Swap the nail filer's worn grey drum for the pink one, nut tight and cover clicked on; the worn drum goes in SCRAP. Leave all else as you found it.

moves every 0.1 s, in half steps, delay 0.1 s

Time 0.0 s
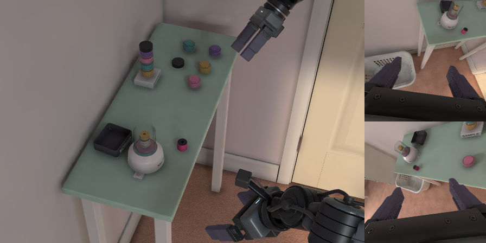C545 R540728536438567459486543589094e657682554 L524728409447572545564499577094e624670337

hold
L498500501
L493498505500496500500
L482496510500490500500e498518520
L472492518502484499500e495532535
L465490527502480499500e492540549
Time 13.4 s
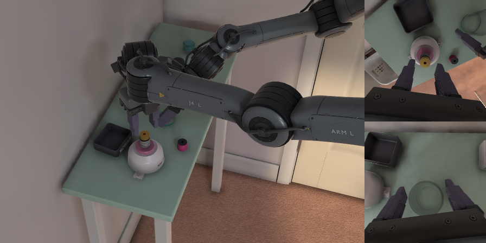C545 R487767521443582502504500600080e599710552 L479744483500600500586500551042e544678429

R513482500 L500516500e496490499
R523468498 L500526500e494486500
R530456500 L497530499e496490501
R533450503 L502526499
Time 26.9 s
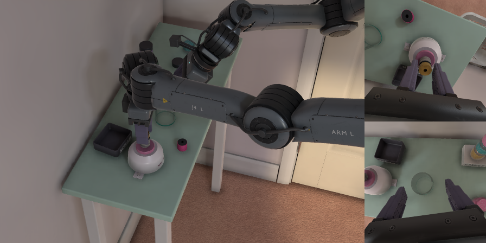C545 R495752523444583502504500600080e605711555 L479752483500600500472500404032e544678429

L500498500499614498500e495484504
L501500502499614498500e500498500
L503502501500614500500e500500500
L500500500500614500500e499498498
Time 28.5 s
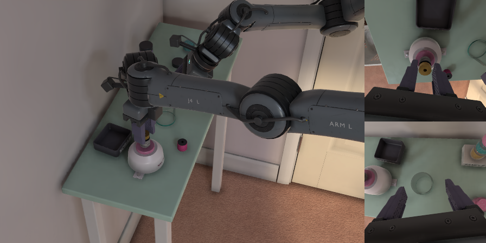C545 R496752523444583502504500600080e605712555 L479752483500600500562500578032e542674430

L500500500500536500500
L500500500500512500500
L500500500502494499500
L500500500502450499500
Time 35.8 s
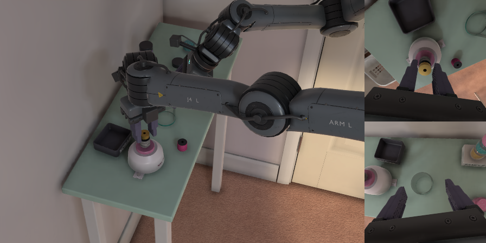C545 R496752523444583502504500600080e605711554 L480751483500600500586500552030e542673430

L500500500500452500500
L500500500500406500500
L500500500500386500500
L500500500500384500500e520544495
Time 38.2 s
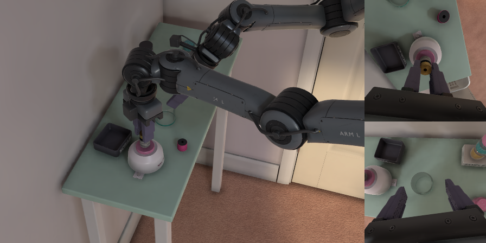C545 R496752523444583502504500600080e605712554 L479751483500600500570500429022e554688436

L500494500500384500500e500500500
L501494502500386500500e500500500
L501494502500386500500e500500500
L500494500502384499500e500500500
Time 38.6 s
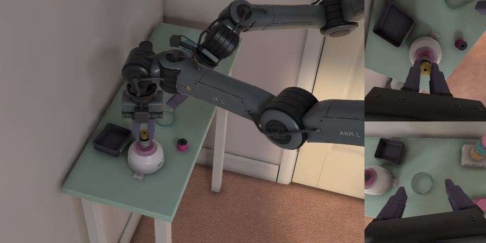C545 R496752523444583502504500600080e605711554 L479751483500600500599500510022e554687436

L500496500500384500500e499500498
L500500500500394500500e497502499
L498502501500434500500
L500502500500478500500
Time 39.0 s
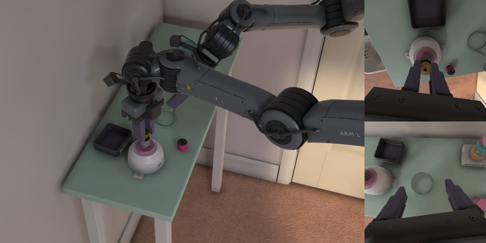C545 R496752523444583502504500600080e605711554 L479750483500600500561500579022e554687436

hold
hold
L500484500
L499468496
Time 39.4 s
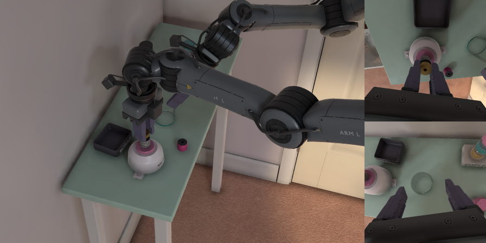C545 R496752523444583502504500600080e605711554 L480750483500600500558500582022e554687436

L495460479503508508500
L494460460505516515500
L497472448505522520500
R499500498500500500466 L495484443505526521500
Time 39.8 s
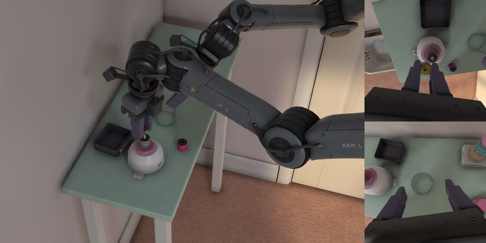C545 R496752523444583502504500600080e605711554 L479741477492600503564503577022e556695430

R495496487500498500500 L495488438504528524500
R491492467500494500500 L495488436503526527500
R481488439500490500500 L493488437503526527500
R473482416500486500500 L492486439502524525500
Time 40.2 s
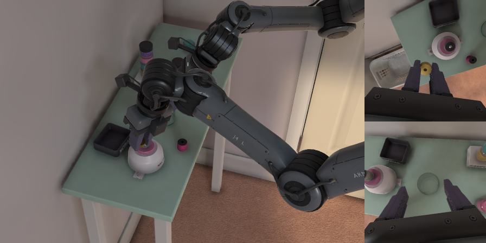C545 R494751518444583500501500600067e603712553 L478738464474596510577514562022e563709415

R468478403500482500500e452502449 L493486439500524525500
R469478401501482502500e452498447 L493488439498524526500
R469482399501482502500e449492450 L494488441498522526500
R464488404501484502500e450486454 L494488447498520524500
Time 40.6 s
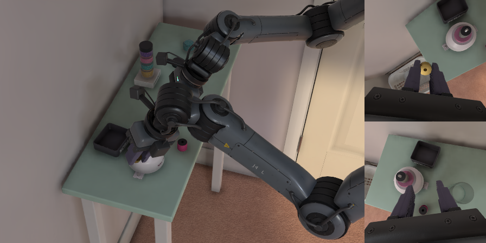C545 R487747496444582493488500599046e593711543 L476735450458589516583530547022e572718406

R460518434500488500500 L495490461498514518500
R461548467500494500500 L498494475498508511500
R471546489
R482530498499500503471 L499500498501500502500
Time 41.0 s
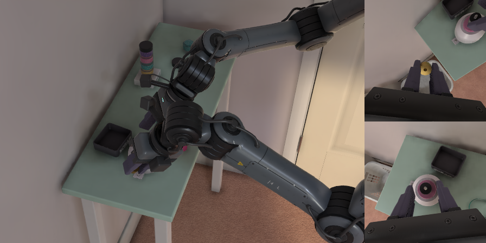C545 R479752483444582489481499598046e583708536 L475733442449584519583541538022e581722404

R489514500
R496506501500500500500 L500500500500500500500
hold
hold
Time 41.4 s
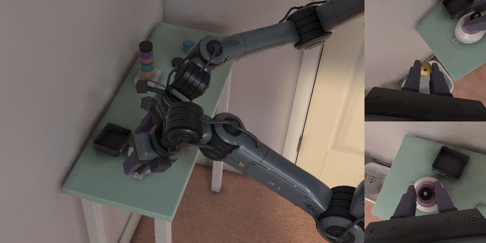C545 R477755483444582489480500598032e582707535 L475733442449584519582541538022e581723404

hold
hold
hold
R500488500
R500472500
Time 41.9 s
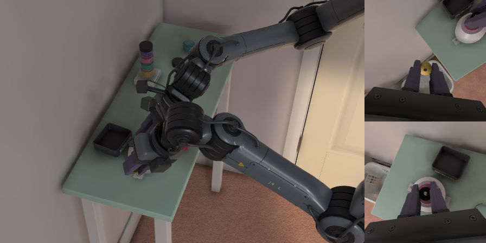C545 R477755483444582489481500598023e582707535 L475733442449584519582541539022e581723404

R500456500
R495446504
R468464524e480486490
R439492545500502500500 L500500500
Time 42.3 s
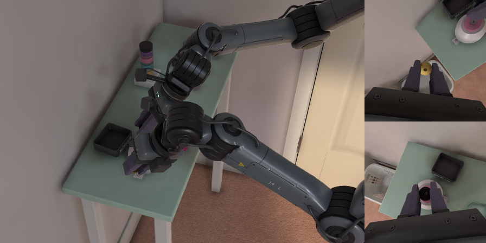C545 R476745484444582489480500598023e580706535 L475733442449584519582541539022e581723404

R431526552500508500500
R435548550500514500500
R445560543500516500500
R451558536501514502500
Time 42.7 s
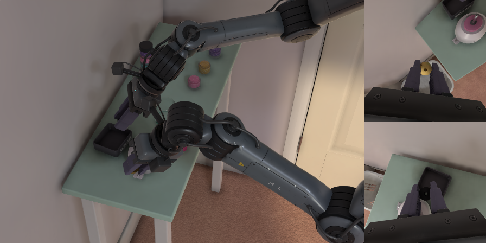C545 R461752495444582493488500599023e573700533 L475733442449584519582541539022e581723404

R470546523501510502500
R489532510
R499520503
hold
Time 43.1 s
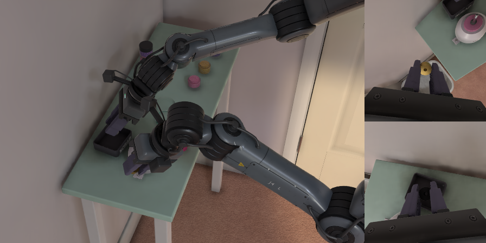C545 R456761499443582496494500600023e569696528 L475734442449584519582541539022e581723404

hold
hold
R502508499
R500518500
R500528500
